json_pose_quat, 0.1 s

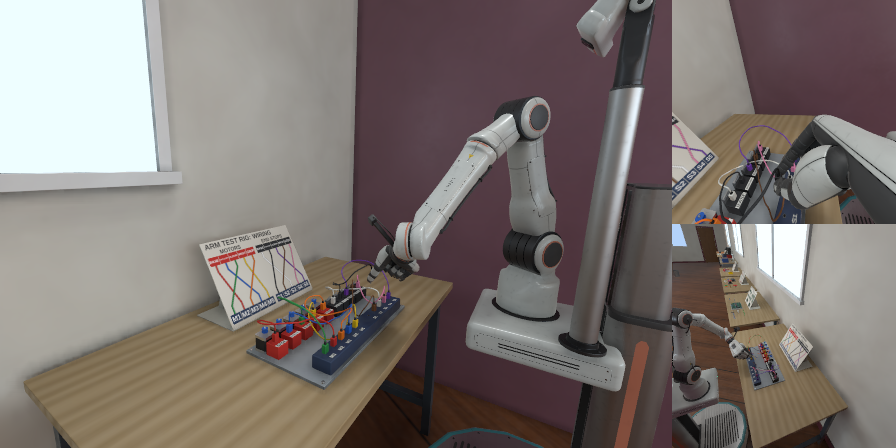R 476 150 190, 65 -11 -75, -7 -99 9, 0, tips 16 52 177, 23 79 178, 9 64 89, -14 61 80, -31 59 72. Base. Camera 69 1027 533, 52 -83 -19, -85 -53 2
{"arm": {"position": [0.476, 0.150, 0.190], "rotation": [0.052, 0.935, -0.015, 0.351], "gripper": 0.000, "thumb": [0.016, 0.052, 0.177], "index": [0.023, 0.079, 0.178], "middle": [0.009, 0.064, 0.089], "ring": [-0.014, 0.061, 0.080], "little": [-0.031, 0.059, 0.072]}, "base": [0.000, 0.000, 0.000]}

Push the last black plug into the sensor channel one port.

{"arm": {"position": [0.445, 0.159, 0.157], "rotation": [0.037, 0.942, -0.078, 0.323], "thumb": [0.024, 0.077, 0.168], "index": [0.027, 0.056, 0.169]}}
